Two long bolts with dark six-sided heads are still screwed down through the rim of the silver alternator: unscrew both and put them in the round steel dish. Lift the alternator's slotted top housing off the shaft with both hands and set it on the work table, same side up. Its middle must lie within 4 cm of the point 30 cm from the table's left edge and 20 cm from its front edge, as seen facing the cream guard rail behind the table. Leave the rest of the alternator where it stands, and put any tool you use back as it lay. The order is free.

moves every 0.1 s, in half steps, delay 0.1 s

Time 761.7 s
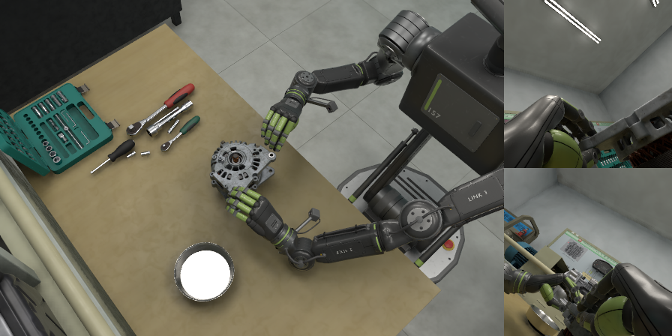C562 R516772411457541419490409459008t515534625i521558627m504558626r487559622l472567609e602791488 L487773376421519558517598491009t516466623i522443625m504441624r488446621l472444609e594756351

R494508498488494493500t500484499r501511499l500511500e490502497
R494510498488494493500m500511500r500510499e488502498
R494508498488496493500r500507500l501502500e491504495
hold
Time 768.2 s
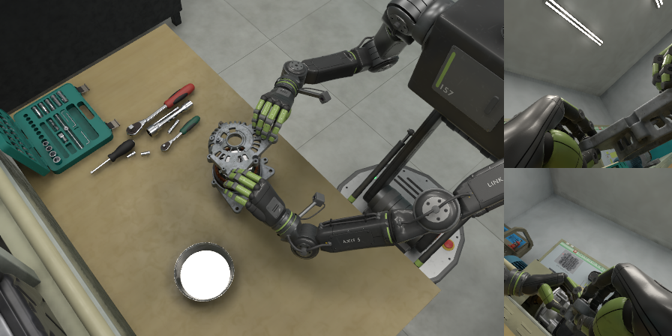C562 R510749405459536417496408461011t518535624i523562626m504561624r488556620l473557609e593770486 L487750377421519558517598491009t516467623i522443625m504442624r488446621l472444609e595734347

L503494500
R507498495503498500500 L507494495
R512498489504496498500 L514494489498496499500
R521498481504492498500 L529494477498494499500
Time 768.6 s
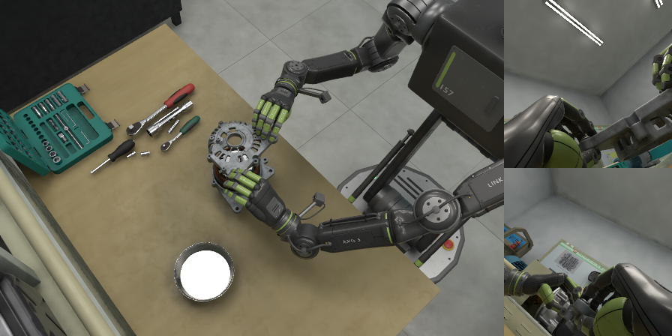C562 R510749404459536416496408462011t517535624i523562626m504561624r488556620l473556609e593770486 L488749376421519558517598491009t516467623i522443625m504442624r488446621l472444609e597735343

R527498473503490500500 L541494466500490500500
R535498464501486498500 L550494458501488498500
R540498458503484500500 L559492453501486498500
R545498454504482498500 L567492446500484500500
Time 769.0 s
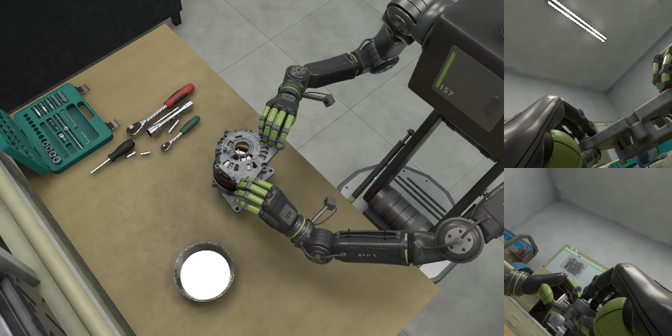C562 R516749398466536413498407462011t517535624i523562626m504561624r488556620l473556609e593770484 L496750368417521551519598492009t516467623i522443625m504442624r488446621l472444609e611740326

R546498453504482498500t495533483m501492497r501498499l500501500e479500504 L571492444500484500500
R546498450503480500500e476502501 L571492444500484500500e584520447
R546498447503480500500e475502495 L570492443500482500500e584516457
R546500447504480498500e476502491 L570494443500482500500
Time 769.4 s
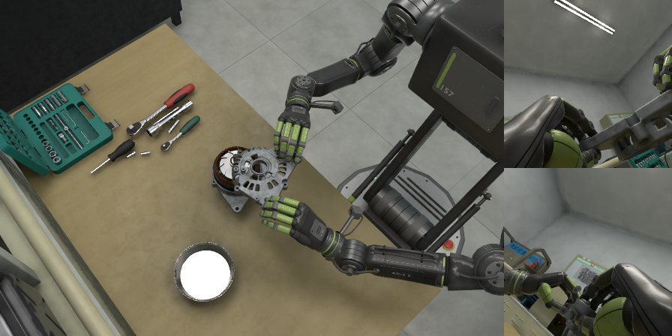C562 R526749387479536409503407463011t517535624i523562625m504561624r488556620l473557609e590771483 L510749355411521540521598494009t516467623i522443625m504442624r488446621l472444609e629745315

R546502447504480498500e476502488 L571498444500484500500
R545508449501480498500e477504484 L570502446500484500500
R543514447503482500500e478506479 L569506448500482500500
R542522449503482500500 L567516449500482500500
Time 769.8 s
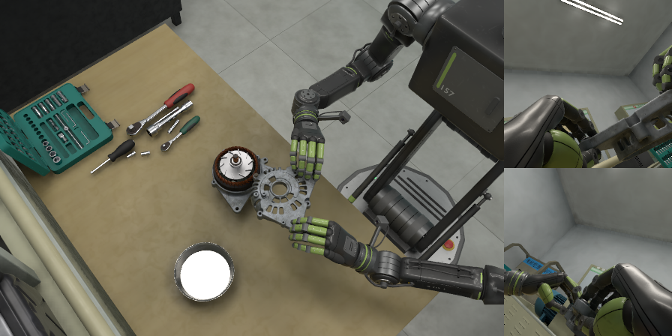C562 R536751376492535407506407464011t516535624i523562625m504561624r489556620l473557609e587773478 L525751342406522527522597496009t516467623i522443625m504442624r488446621l472444609e648748310

R540530450503482500500 L562526453500484500500
R535538457506484499500 L554534459500486500500
R530542463504486501500 L546538465502488501500t507468485i497518492
R524542471504488501500e489502486 L536538475502490501500
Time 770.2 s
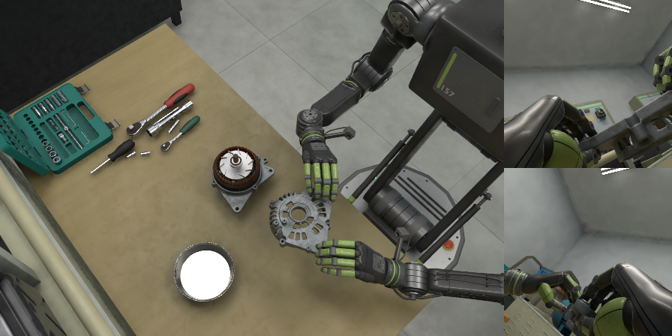C562 R544758366503535407510407465011t516535624i523562625m504561624r489556620l473557609e587775471 L537758330404523515523597499009t515467623i522443625m504442624r488446621l472444609e660750310

R516536480504492501500e479498501 L527532483
R510524490504494501500e478496508 L515520491500496500500
hold
L500496503502500501500
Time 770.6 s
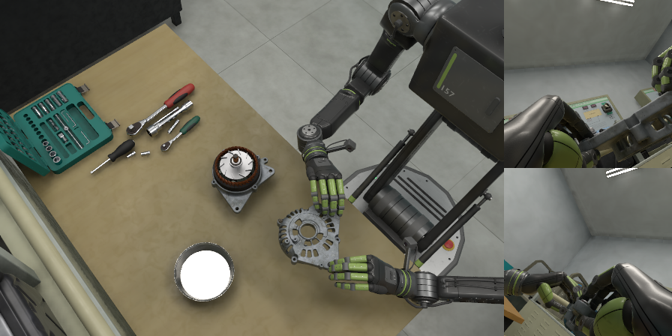C562 R547764362508535407511407466011t515535624i523562625m504561624r488557620l473557609e585774470 L542764326403523511523597499010t514467623i516444624m504443624r488446621l472444609e663751311

hold
R502500501
R502508501 L500502503501500498500
R500520503 L497514503500500497500
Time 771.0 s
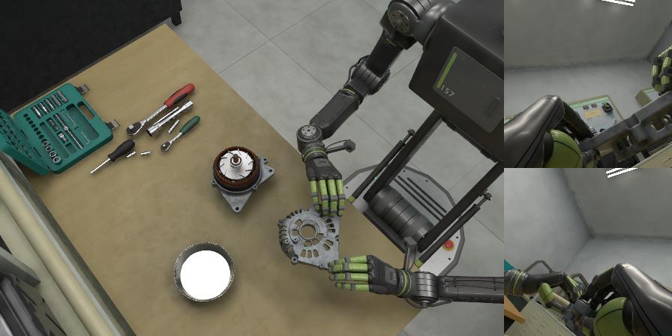C562 R547764362508535407511407466011t515535624i523562625m504561624r488557620l473557609e585775470 L542764327403523511523597500010t514468623i516444624m504443624r488446621l472444609e663751311

R499536504502500501500 L497532503501500496500
R499552504e493500502 L497544503499500494500
R499558504506498502500e482496509 L497552503499500489500
R499558504512498502500e482496509 L497552503500500482500t507467484m501508496
